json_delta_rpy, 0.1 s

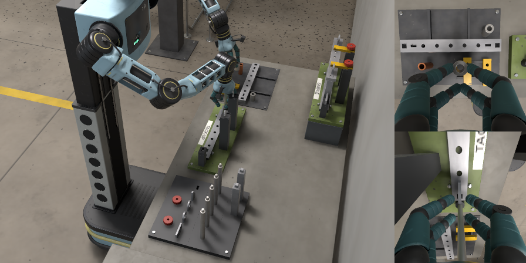R 414 124 75, -3 15 -99, -100 0 3, 16, tips 19 -16 131, 19 16 131, -19 15 131, -19 -16 131. L 391 358 108, 34 0 -94, -2 -100 0, 16, tips 18 16 130, 19 -16 131, -19 -5 126, -19 5 127. Base. Camera 779 -1359 1319, -23 70 -68, 95 31 0

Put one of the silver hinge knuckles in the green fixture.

{"right": {"position": {"x": -4.0, "y": -3.6, "z": 19.2}, "rotation": {"roll": 0.6, "pitch": 0.0, "yaw": -0.1}}, "left": {"position": {"x": -0.1, "y": -21.0, "z": 10.9}, "rotation": {"roll": 0.0, "pitch": 0.0, "yaw": -9.4}, "grip": 0.01}}
